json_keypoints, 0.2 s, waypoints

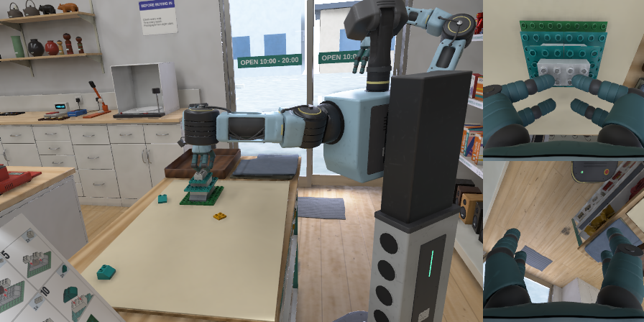R 359 -309 426, 0 0 -100, 0 100 0, 112, tips 19 -66 131, 19 66 131, -19 66 131, -19 -66 131. L 470 389 108, 1 0 -100, 79 -61 0, 18, tips 19 17 109, 19 -18 109, -19 -18 109, -19 17 109. Base. Camera -613 776 518, 85 -42 -31, -46 -88 -6
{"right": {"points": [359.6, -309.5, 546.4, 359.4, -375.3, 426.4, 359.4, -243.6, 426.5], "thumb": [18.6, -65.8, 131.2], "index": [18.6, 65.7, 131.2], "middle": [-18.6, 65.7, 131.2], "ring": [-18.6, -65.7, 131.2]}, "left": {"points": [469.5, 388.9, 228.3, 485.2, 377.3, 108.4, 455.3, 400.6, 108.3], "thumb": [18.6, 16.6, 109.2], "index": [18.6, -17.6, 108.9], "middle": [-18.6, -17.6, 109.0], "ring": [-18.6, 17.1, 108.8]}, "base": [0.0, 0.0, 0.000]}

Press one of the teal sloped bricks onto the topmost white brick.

{"right": {"points": [359.7, -309.6, 546.3, 359.4, -375.2, 426.2, 359.4, -243.5, 426.4]}, "left": {"points": [481.4, 419.9, 236.5, 495.3, 411.2, 116.5, 468.7, 428.7, 116.4], "thumb": [18.6, 13.8, 109.0], "index": [18.6, -14.1, 108.4], "middle": [-18.6, -13.6, 108.4], "ring": [-18.6, 14.5, 108.7]}}
